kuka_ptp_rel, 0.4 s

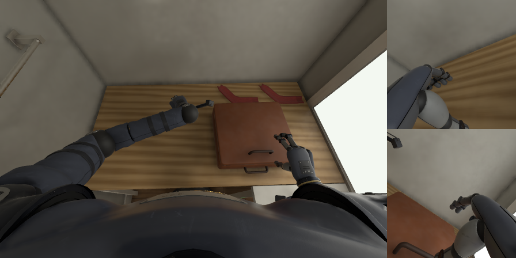R joints 1 91 -87 138 -76 -75 130, 289 -319 1066, 60 1 -80, 80 3 60, 89, tips 15 -5 124, 24 99 126, 7 99 125, -10 40 66, -22 39 60. L joints 40 17 -73 92 -6 -90 93, 542 55 967, 19 5 -98, -90 -40 -19, 88, tips 15 5 124, 21 -99 125, 4 -98 125, -12 -99 122, -27 -96 106. Torso joints 897. Base. Head 0 63. Camera 113 0 1588, 45 0 -89, 0 -100 0

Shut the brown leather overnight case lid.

R: PTP_REL {A1 0.31, A2 2.22, A3 0.45, A4 2.37, A5 1.50, A6 0.98, A7 -0.47}
R: GRIP(96.0)
R: SET_thumb({thumb_x 0.0, thumb_y -6.4, thumb_z -0.9})
R: SET_index({index_x 0.1, index_y 6.9, index_z -1.0})
R: SET_middle({middle_x 0.1, middle_y 7.7, middle_z 0.4})
L: GRIP(96.0)
L: SET_thumb({thumb_x -0.1, thumb_y 6.3, thumb_z -1.2})
L: SET_index({index_x 0.1, index_y -6.1, index_z -1.0})
L: SET_middle({middle_x -0.1, middle_y -7.9, middle_z 0.1})
L: SET_ring({ring_x -0.1, ring_y -6.6, ring_z 0.1})
L: SET_little({little_x -0.4, little_y -4.9, little_z -2.4})
